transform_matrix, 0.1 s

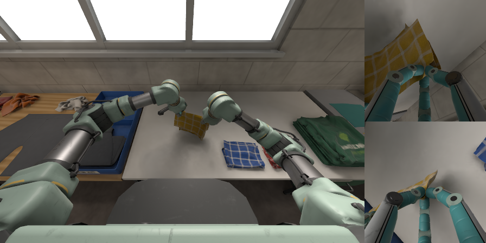R 545 -141 1008, 48 -2 -88, -88 -1 -48, 2, tips 0 -9 147, 6 6 147, -10 4 147. L 618 11 1009, 45 -17 -87, 50 86 9, 2, tips 0 6 147, 8 -5 147, -8 -7 147. Base. Head 0 49. Camera 106 -1 1502, 66 0 -75, 0 -100 0
right matrix: 0.001 -0.879 0.476 0.545 -1.000 -0.010 -0.016 -0.141 0.019 -0.476 -0.879 1.008; gripper: 0.002; thumb: 0.000 -0.009 0.147; index: 0.006 0.006 0.147; middle: -0.010 0.004 0.147
left matrix: -0.734 0.504 0.455 0.618 0.482 0.859 -0.174 0.011 -0.478 0.092 -0.873 1.009; gripper: 0.002; thumb: 0.000 0.006 0.147; index: 0.008 -0.005 0.147; middle: -0.008 -0.007 0.147
base: 0.000 0.000 0.000
head: 0.000 0.849

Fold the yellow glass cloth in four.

right matrix: 0.138 -0.838 0.528 0.572 -0.988 -0.152 0.017 -0.153 0.066 -0.524 -0.849 1.010; gripper: 0.027; thumb: 0.000 0.016 0.131; index: -0.023 -0.013 0.122; middle: 0.019 -0.011 0.123
left matrix: -0.767 0.384 0.513 0.622 0.357 0.921 -0.155 0.011 -0.532 0.064 -0.844 1.011; gripper: 0.029; thumb: 0.000 -0.019 0.130; index: -0.022 0.013 0.122; middle: 0.020 0.011 0.123
